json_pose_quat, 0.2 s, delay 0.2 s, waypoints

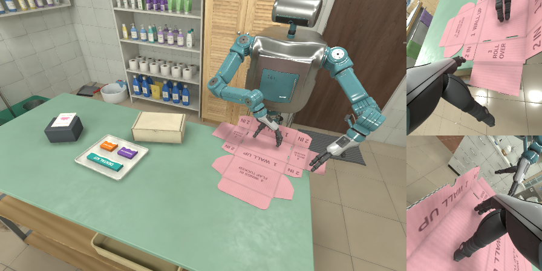R 515 25 803, 8 -1 -100, 10 99 0, 96, tips 15 -12 123, 21 106 124, 4 106 126. L 575 308 827, -16 18 -97, -65 72 24, 96, tips 15 13 123, 27 -143 97, 4 -154 102. Base. Camera 1382 25 1465, -73 -28 -63, -38 92 3
{"right": {"position": [0.515, 0.025, 0.803], "rotation": [0.042, 0.052, 0.998, -0.002], "gripper": 0.096, "thumb": [0.015, -0.012, 0.123], "index": [0.021, 0.106, 0.124], "middle": [0.004, 0.106, 0.126]}, "left": {"position": [0.575, 0.308, 0.827], "rotation": [0.042, 0.357, -0.926, -0.112], "gripper": 0.096, "thumb": [0.015, 0.013, 0.123], "index": [0.027, -0.143, 0.097], "middle": [0.004, -0.154, 0.102]}, "base": [0.000, 0.000, 0.000]}

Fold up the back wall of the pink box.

{"right": {"position": [0.531, 0.034, 0.795], "rotation": [0.044, 0.069, 0.997, -0.003], "index": [0.022, 0.106, 0.124], "middle": [0.004, 0.107, 0.126]}, "left": {"position": [0.563, 0.304, 0.802], "rotation": [0.045, 0.360, -0.925, -0.114], "middle": [0.004, -0.153, 0.101]}}
